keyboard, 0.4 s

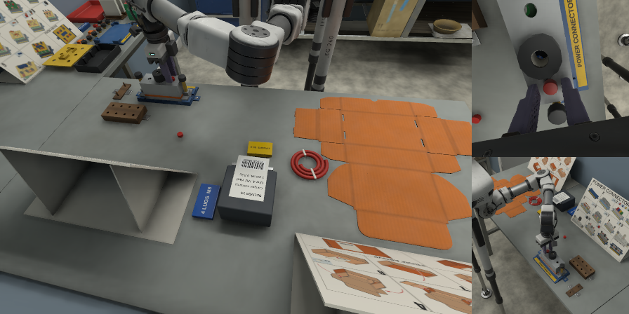R -248 431 662, 0 100 0, 21 0 98, 28. Base. Camera 524, -6 81 59, 100 7 0

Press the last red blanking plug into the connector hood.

> d2 r29 s7 q1 z12
